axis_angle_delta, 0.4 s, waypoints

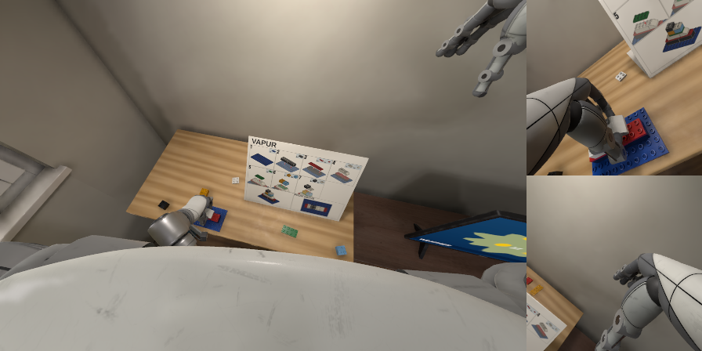R 510 -320 574, -1 -1 -100, 100 0 -1, 104, tips 9 -10 133, 25 112 135, 7 113 135, -11 113 131. L 333 246 70, 1 1 -100, -99 10 -1, 14, tips 16 -30 122, 18 -72 123, 7 -49 68, -11 -46 60. Base. Head 6 60. Camera 148 6 765, 48 5 -88, 10 -100 0

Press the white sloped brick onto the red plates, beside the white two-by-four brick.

right position: 0.0 -0.1 0.0
left position: 0.0 -0.3 -1.9; rotation: 0.57 -0.06 0.82 2.1; gripper: 0.0; thumb: 0.0 -2.7 -1.0; index: 0.6 2.8 -1.6; middle: 0.0 0.0 0.0; ring: 0.0 0.1 0.1
base: 0.0 0.0 0.0
